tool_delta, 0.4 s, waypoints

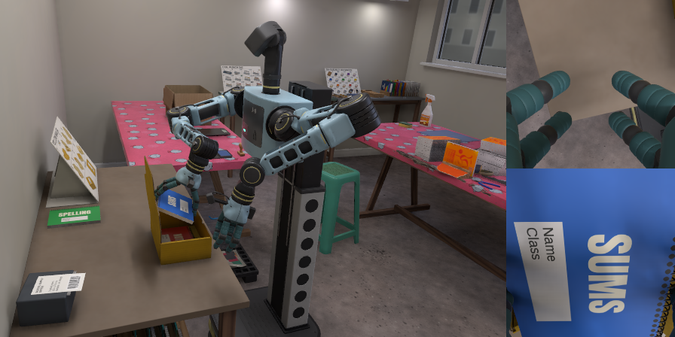R -226 592 1254, -43 90 -8, -89 -44 -15, 112, tips 19 -71 128, 19 73 127, -19 73 127, -19 -71 128. L -48 578 994, -32 95 -4, -13 0 99, 30, tips 19 23 131, 19 -23 131, -19 -23 131, -19 23 131. Base. Camera 729, 2 34 94, 100 -6 0

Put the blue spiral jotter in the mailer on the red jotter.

R530477515502509481500t500532507i500445506m500447506r500548506 L500500500500500500501t500501500m500500500 B500500500
